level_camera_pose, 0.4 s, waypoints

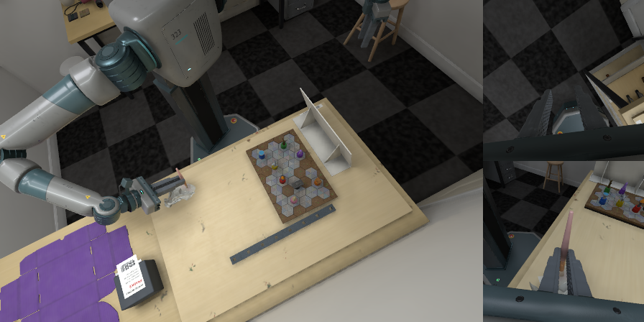R -348 771 257, 59 60 54, 68 -1 -73, 12. L 416 723 825, 0 100 -1, 1 -1 -100, 42. Base. Camera 1700, -13 91 38, 99 14 0
R413693314559560554568499427012 L604681456500600499501499400042 B500500500

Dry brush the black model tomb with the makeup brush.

R413687314559560554567500426000
